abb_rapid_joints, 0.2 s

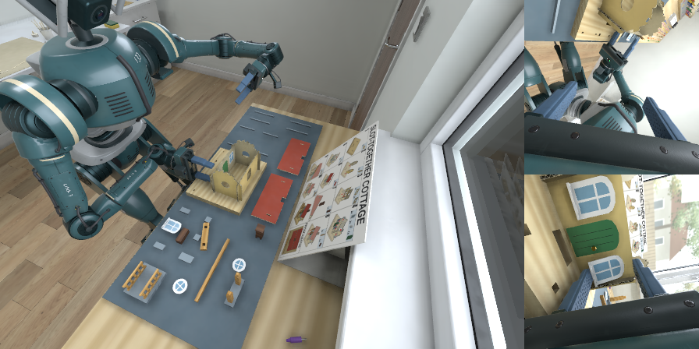R joints 10 23 -71 124 -70 -77 164, 390 -46 82, 100 -1 1, -1 3 100, 62. L joints 52 68 -43 101 142 -89 -138, 372 223 218, -29 -85 -43, 31 -51 80, 100. Torso joints 296. Base. Camera 707 -468 679, -20 62 -76, 93 37 5
T_ROB_R: MoveAbsJ [10.2,22.6,-71.5,123.8,-69.7,-77.4,163.5], vmax, fine, tool0;
T_ROB_R: g_MoveTo 61.7;
T_ROB_L: MoveAbsJ [51.7,68.0,-42.6,101.1,142.0,-89.3,-137.6], vmax, fine, tool0;
T_ROB_L: g_MoveTo 99.7;
Set_torso [295.7];
Set_base [0.0,0.0,0.0];

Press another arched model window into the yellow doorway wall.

T_ROB_R: MoveAbsJ [10.5,22.4,-71.1,123.7,-69.2,-77.2,163.3], vmax, fine, tool0;
Set_base [-0.1,0.0,0.0];
